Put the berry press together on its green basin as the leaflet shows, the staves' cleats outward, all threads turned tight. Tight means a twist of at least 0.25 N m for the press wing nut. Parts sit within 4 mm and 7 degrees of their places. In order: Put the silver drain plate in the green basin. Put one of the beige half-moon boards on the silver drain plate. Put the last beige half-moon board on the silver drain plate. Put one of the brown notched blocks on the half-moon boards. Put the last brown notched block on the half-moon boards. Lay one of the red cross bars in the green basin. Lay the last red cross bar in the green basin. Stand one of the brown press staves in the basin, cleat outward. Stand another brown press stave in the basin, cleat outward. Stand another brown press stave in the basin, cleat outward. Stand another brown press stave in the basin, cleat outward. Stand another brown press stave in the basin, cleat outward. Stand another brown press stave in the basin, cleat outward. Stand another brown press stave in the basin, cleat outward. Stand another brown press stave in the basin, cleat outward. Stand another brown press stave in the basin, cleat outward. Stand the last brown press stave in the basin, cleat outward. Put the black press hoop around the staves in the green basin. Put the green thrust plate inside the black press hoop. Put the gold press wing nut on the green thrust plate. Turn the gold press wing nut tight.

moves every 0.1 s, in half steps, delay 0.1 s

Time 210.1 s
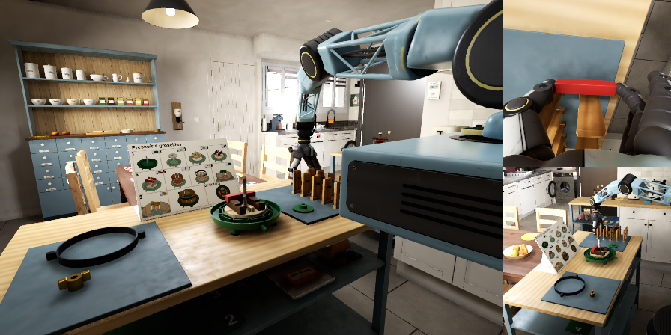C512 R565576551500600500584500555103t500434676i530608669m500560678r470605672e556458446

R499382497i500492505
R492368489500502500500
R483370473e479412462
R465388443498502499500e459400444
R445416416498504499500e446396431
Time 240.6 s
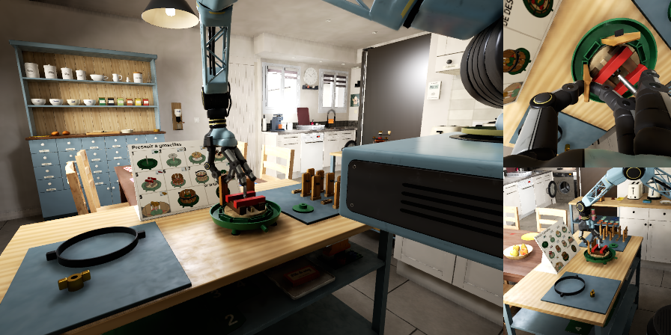C512 R476554468506600498590494456003t500486675i530602674m500512678r470595676e494418378

hold
hold
R501500503
R503504504
R503508504
R502510501
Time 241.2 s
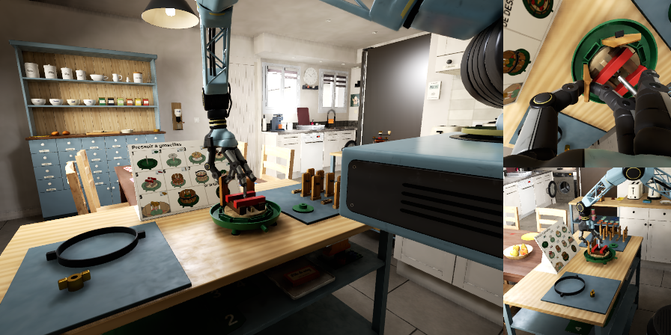C512 R476555469506600498590494456003t500486675i530602674m500512678r470595676e494418378

R500508500e494510499
R500506500
R500506500
R500506500
R500506500
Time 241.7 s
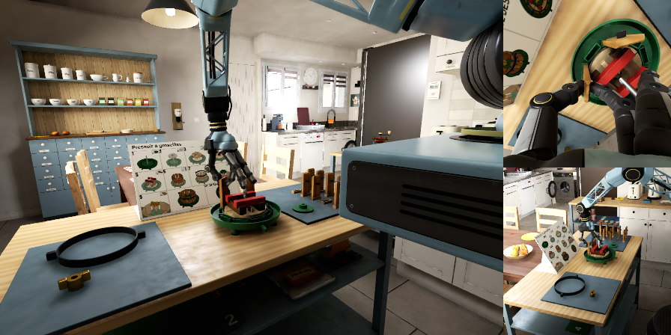C512 R476557469506600498590494456003t500486675i530602674m500512678r470595676e493420378

R500508500
R500510500
R502514501
R502514501
R500514500
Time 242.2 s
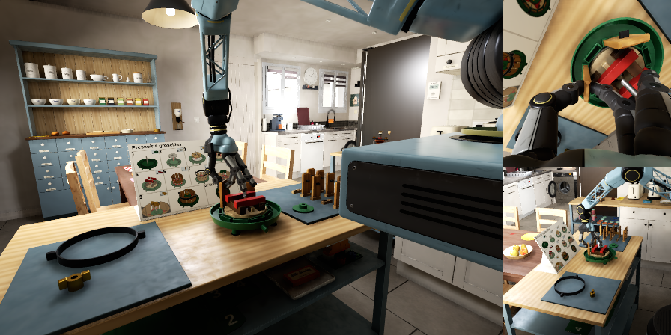C512 R476560469506600498590494456003t500486675i530602674m500512678r470595676e493422379

R500508500
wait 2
Rt500515494i500503498m500475488
Rt500499500i500501500m500499500
R500504500m500500501
Rt500499500m500500499
Rt500499500m500500499
